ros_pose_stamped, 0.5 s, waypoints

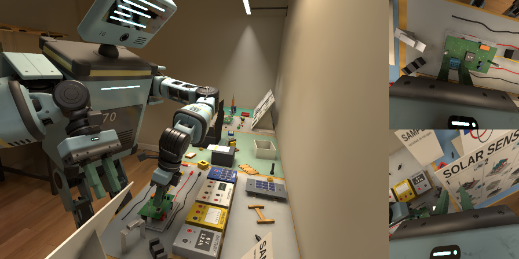R 452 -292 243, 56 -4 -83, 0 -100 5, 27. L 406 -85 84, -19 -13 -97, -31 95 -6, 21. Base. Camera 823 -537 505, -52 80 -29, 83 56 5
right_pose: {position: {x: 0.4523, y: -0.2916, z: 0.2425}, orientation: {x: 0.956, y: 0.008, z: 0.291, w: 0.024}}
right_gripper: {position: 0.0269}
left_pose: {position: {x: 0.4057, y: -0.0852, z: 0.0835}, orientation: {x: 0.154, y: -0.981, z: 0.049, w: 0.107}}
left_gripper: {position: 0.0208}
base: {forward: 0.0000, left: 0.0000, turn_left: 0.000}

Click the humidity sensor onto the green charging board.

right_pose: {position: {x: 0.4522, y: -0.2915, z: 0.2426}, orientation: {x: 0.956, y: 0.008, z: 0.291, w: 0.024}}
left_pose: {position: {x: 0.4099, y: -0.0841, z: 0.0706}, orientation: {x: 0.154, y: -0.981, z: 0.050, w: 0.110}}
left_gripper: {position: 0.0000}
